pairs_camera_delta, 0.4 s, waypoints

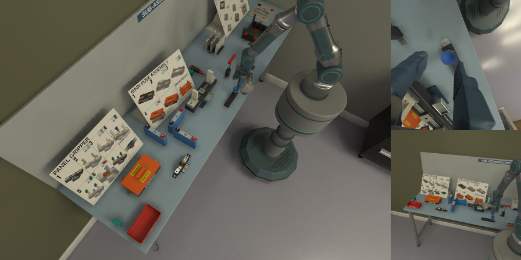R 273 -278 1541, -5 47 88, 27 86 -44, 55. Base. Camera 1334, 6 -47 -88

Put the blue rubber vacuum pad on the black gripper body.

position x=-3 y=+34 z=+64 rotation rx=+0.2 ry=-0.2 rz=+0.3 | base forward=+0 left=+0 turn_left=+0.0
